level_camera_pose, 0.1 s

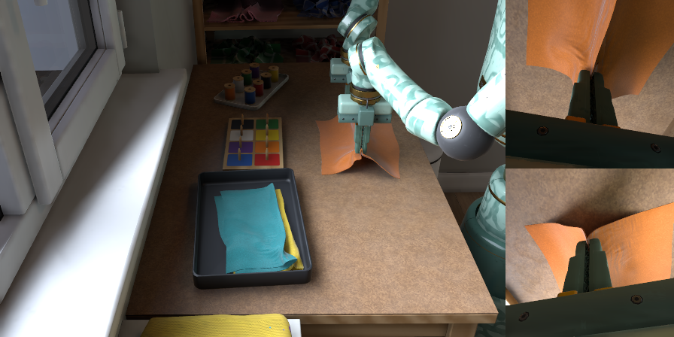R 232 655 1296, -1 100 0, 100 1 -6, 2. L 225 654 1087, 0 100 0, 100 0 -6, 3. Base. Camera 715, -1 54 84, 100 3 0
R558664574499600500600501494002 L556664522500600500600500494003 B500500500

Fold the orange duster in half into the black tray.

R558658574499600500600501494000 L556658522500600499600500494003
